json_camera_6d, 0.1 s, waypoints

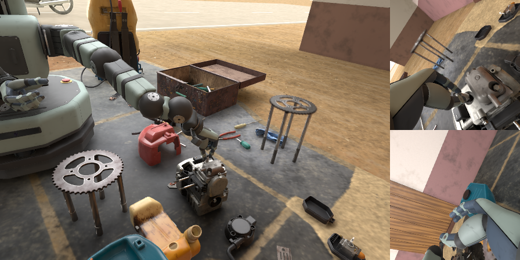R -359 -96 557, 97 -20 -11, 9 79 -61, 34, tips 13 16 105, 19 63 105, 6 62 105, -9 34 55. L 38 82 761, -5 86 50, -83 24 -50, 0, tips 12 -31 105, 13 -50 106, 5 -36 62, -8 -34 55. Camera 646, 6 -86 -51
{"right": {"position": [-0.359, -0.096, 0.557], "rotation": [-0.209, -0.581, -0.787, 0.088, 0.790, -0.607], "gripper": 0.034, "thumb": [0.013, 0.016, 0.105], "index": [0.019, 0.063, 0.105], "middle": [0.006, 0.062, 0.105], "ring": [-0.009, 0.034, 0.055]}, "left": {"position": [0.038, 0.082, 0.761], "rotation": [0.548, 0.443, -0.710, -0.835, 0.238, -0.496], "gripper": 0.000, "thumb": [0.012, -0.031, 0.105], "index": [0.013, -0.050, 0.106], "middle": [0.005, -0.036, 0.062], "ring": [-0.008, -0.034, 0.055]}}

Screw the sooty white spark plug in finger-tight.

{"right": {"position": [-0.359, -0.095, 0.558], "rotation": [-0.208, -0.581, -0.787, 0.088, 0.790, -0.607], "gripper": 0.033, "thumb": [0.012, 0.016, 0.105], "index": [0.019, 0.062, 0.105], "middle": [0.006, 0.062, 0.105], "ring": [-0.009, 0.034, 0.055]}, "left": {"position": [0.040, 0.082, 0.763], "rotation": [0.489, 0.459, -0.742, -0.871, 0.205, -0.447], "gripper": 0.000, "thumb": [0.013, -0.037, 0.103], "index": [0.014, -0.044, 0.104], "middle": [0.005, -0.036, 0.062], "ring": [-0.008, -0.034, 0.055]}}
